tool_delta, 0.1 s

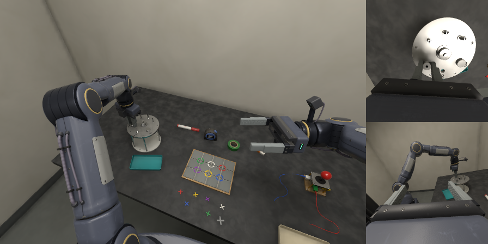R 181 341 309, -99 7 7, 9 22 97, 110. L -250 580 588, 0 100 0, 85 0 -52, 21. Camera 721, 0 70 72, 100 0 0

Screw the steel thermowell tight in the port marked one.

R500500500500500500500 L500500500500500544479
